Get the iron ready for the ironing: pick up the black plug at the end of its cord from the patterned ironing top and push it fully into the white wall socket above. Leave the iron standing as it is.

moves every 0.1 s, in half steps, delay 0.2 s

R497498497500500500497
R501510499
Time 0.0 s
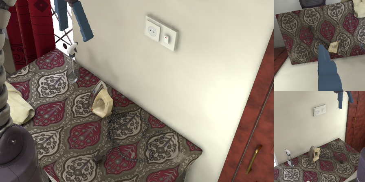C545 R451713542500600499426501567116e423637493

R506532497500500500497
R513558495
R517580494500500500497
R520590496500502500500
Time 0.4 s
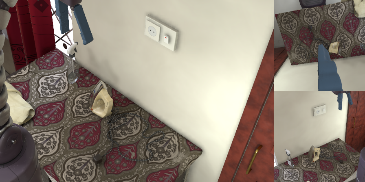C545 R454723542500600499426501567107e424639494

R521598495500502500497
R521602495500502500500
R521602495500502500497
R520602494500504500500
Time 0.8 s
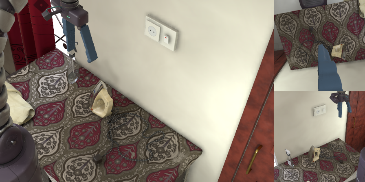C545 R458745541498600497427501568102e430646496

R521604495500504500496
R520602496501504501500
R518602495501504501497
R520602494499504501500
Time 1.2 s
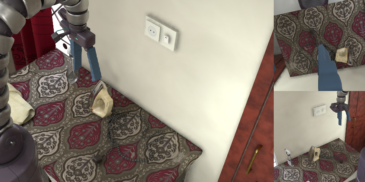C545 R463769540495600496428500570095e439655502

R520600496500504500497
R520604496500504500500
R518606492497504500497
R520604496497506500500
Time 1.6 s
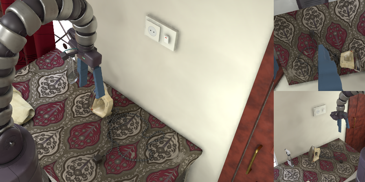C545 R467792540492599493430499572089e450668510

R517604497500506500497
R518602498500504500500
R517604497500504500497
R515604498500504500500
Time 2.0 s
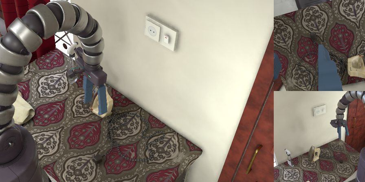C545 R471815539489599491433500574083e461684519

R514604497500504500497
R515604498
R514604497500504497496
R511606497499504499500
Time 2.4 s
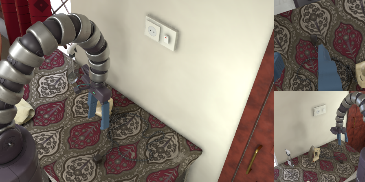C545 R474838539487599490435499576076e471703526

R510604498500502500497
R508606497501502499500
R510604498501502496497
R506600500
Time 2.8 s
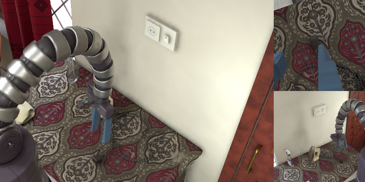C545 R476862538485598488436500577070e478725532

R501594499503500497497
R501574499
R504552501
R501530499
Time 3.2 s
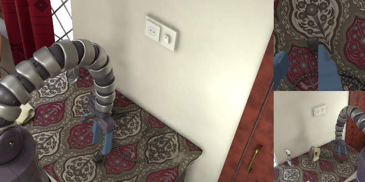C545 R476879538485598489436499577066e481744536

hold
hold
R499496499
hold
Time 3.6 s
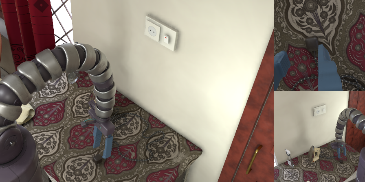C545 R477883538486598489436499577066e481748536

hold
R497494497
hold
R499496499
hold
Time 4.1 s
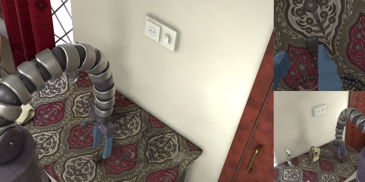C545 R476883538487599489436500577066e480747536

hold
R494512497500500497497
R491528498503502494500
R491542498508502491496
R493550496509502490493
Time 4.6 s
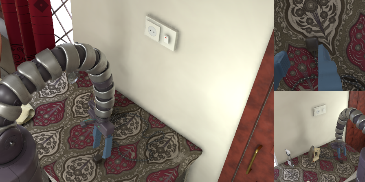C545 R476885538487599489436500577063e480750537

R494552495508502491500
R497546494505502494497
R500534497
R499522499
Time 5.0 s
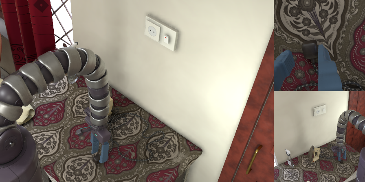C545 R474896537493600494437500578054e478760537

R497512497
hold
hold
hold
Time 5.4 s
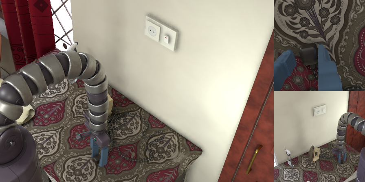C545 R474901537494600495438500578053e478764537

R501496496500500500485
R504494493499500499460
R503496494499500499460
R500496497500500500460
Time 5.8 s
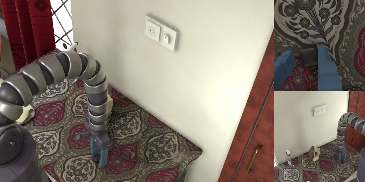C545 R475901536494600495438500578042e478763536

hold
R497494500
R499476501
R500452503
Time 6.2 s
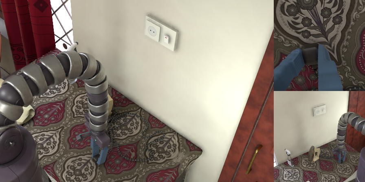C545 R475901536494600495438500578033e478763536

R506426508501506499500
R511410518506516497500
R518408528510534493500
R528416540517548488500
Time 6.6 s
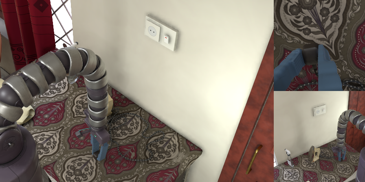C545 R476889537496600496440501580033e478749536

R529428543519556488500
R531436543522556488500
R533442541525556488500
R531446537525554491500
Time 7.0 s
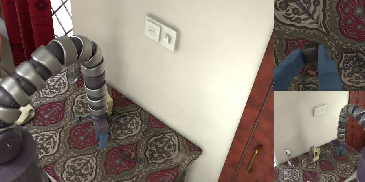C545 R483873545506600508473494596033e474734534

R531448537529554492500
R533446536531554493500
R532446533532552494500
R533446536534550496500
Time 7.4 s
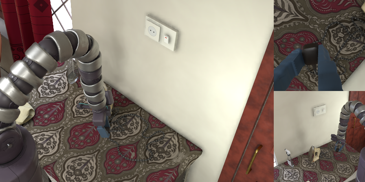C545 R491860555521595524517473595033e473726529

R533446536535550497500
R531446531538548500500
R531442531541548500500
R531442531543544501500
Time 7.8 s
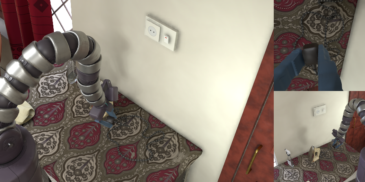C545 R498849563534587537549450571033e476724518

R531442531544542502500
R529438530547540502500e516550400
R530434533551538504500e510546419
R528432534553536505500
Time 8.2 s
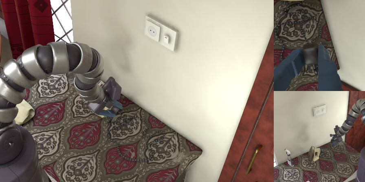C545 R504836570546574549569435533033e479729501

R528430534551532506500e503520476
R527424533554530506500
R522422532556526508500
R524416530557526509500
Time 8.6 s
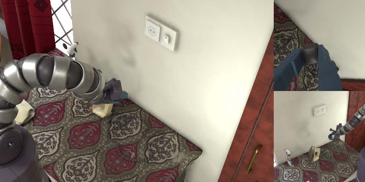C545 R510823577556558559575435494033e479734492

R521414530557520509500e509488522
R520412532560518509500
R518406530558516510500e506484532
R518398525558514510500e501480534
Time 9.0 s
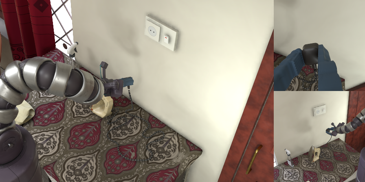C545 R516805584563536568576453455033e479736490

R515394525557508509500
R516392542554502509500
R511398532541502505500
R500404511530500503500
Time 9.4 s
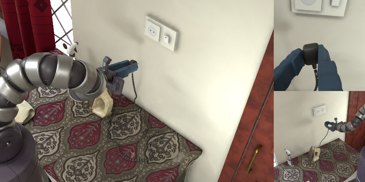C545 R521781591568510572573488433033e479733492

R502426504518500501500
R500450503508500500500
R497476500
R496492499
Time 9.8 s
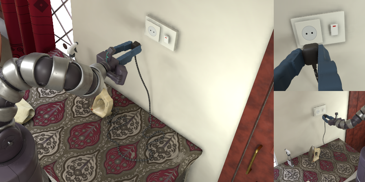C545 R522766592569501572573499431033e478729490

hold
hold
hold
hold
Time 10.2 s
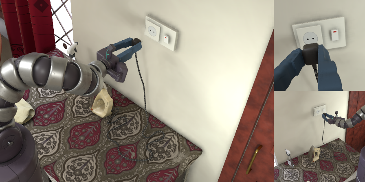C545 R522764592569500573573500431033e478729489

R497498497
hold
hold
hold
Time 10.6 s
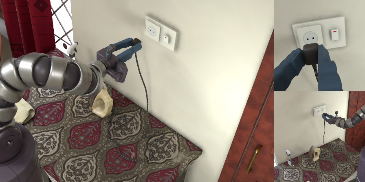C545 R522764592569500573573500431033e478729489

hold
hold
hold
hold
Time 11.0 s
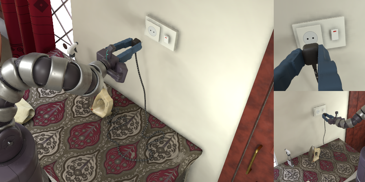C545 R522764592569500573573500431033e478729489

hold
hold
hold
hold
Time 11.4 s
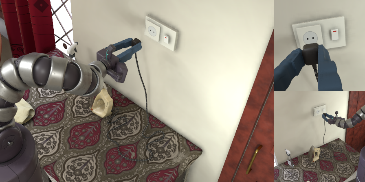C545 R522764592569500573573500431033e478729489

hold
hold
hold
hold
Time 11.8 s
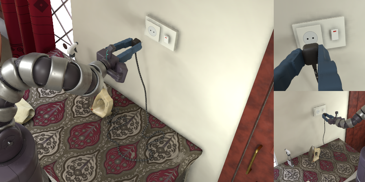C545 R522764592569500573573500431033e478729489

hold
hold
hold
R506498511e500492524
R517496526e498478544
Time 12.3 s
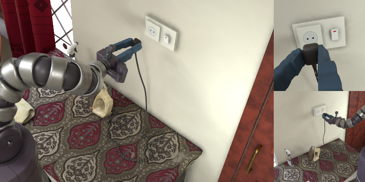C545 R522764592569500573573500431033e478729489

R521494542
R526494546501502501500
R526494549
R530490547
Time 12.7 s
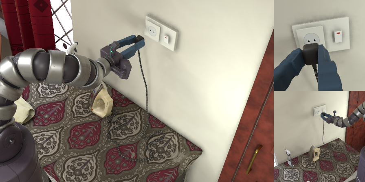C545 R528764602568500573573500432033e477726499

R526492537
R522494526
R519494518e501472555
R513496515
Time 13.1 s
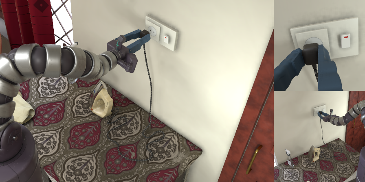C545 R534764610569500573573500431033e475724508

R511498515
R510492512
R509492514
R508492512
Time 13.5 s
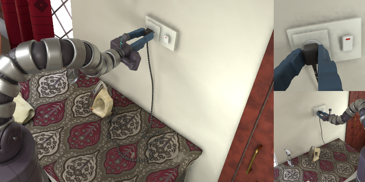C545 R536765612569501573573500431033e475721516

R508492512
R506492511
R506492511
R508492512
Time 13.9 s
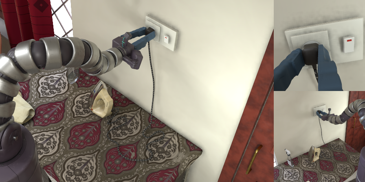C545 R537765614569501573573501431033e475721517

R508490512
R509490514
R512490517
hold
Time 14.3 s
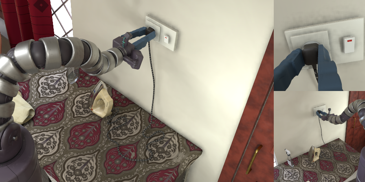C545 R538765614568501573573501432033e475721518

R511490515
hold
hold
hold
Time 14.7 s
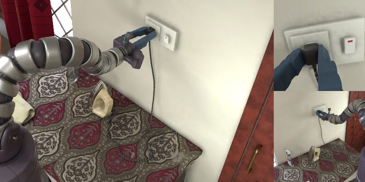C545 R538765615568501573573501432032e475722518

R502490507
R497490503
R496490499
R494492497
hold
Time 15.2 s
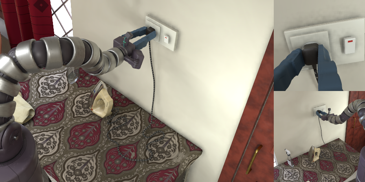C545 R538765615568501573573501432033e475721518

hold
R494494497500500500500
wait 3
R494494497500500500527
hold
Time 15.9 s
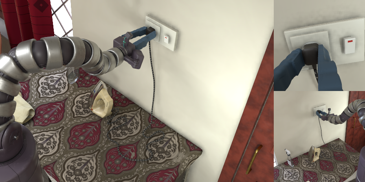C545 R538765615568500573573501432033e475721517

R494496497
hold
R493498493
R484496477
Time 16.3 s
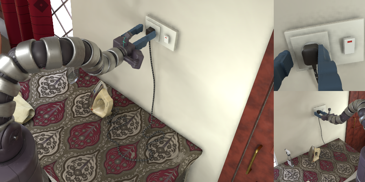C545 R538764614568500573573501432060e475721517

R469494457
R455492440
R446494434501500499500
R445498436
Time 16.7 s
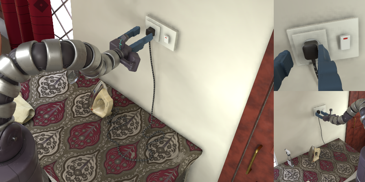C545 R530764604569501573573501431060e476721508

R451498444
R463498460
R478496474
hold
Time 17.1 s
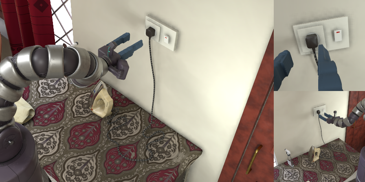C545 R521764594569501572572501431060e477721498

R496494496
hold
hold
hold
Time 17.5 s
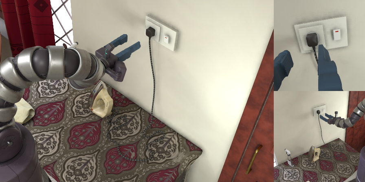C545 R520764593569500573573500431060e477721497

hold
R499494499
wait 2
R497496500
hold
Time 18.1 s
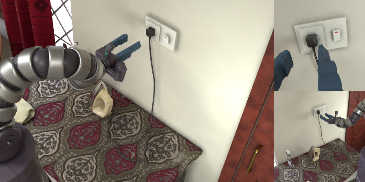C545 R521764593569500573573500431060e477721497

hold
hold
hold
hold
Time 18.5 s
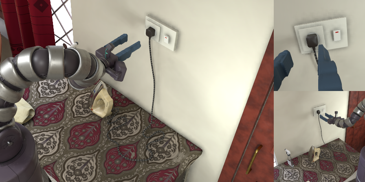C545 R520764593569500573573500431060e477721497

hold
hold
hold
hold
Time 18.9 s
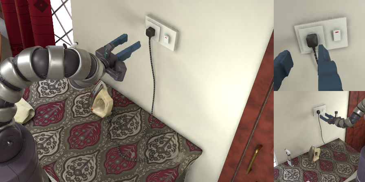C545 R520764593569500573573500431060e477721497

done
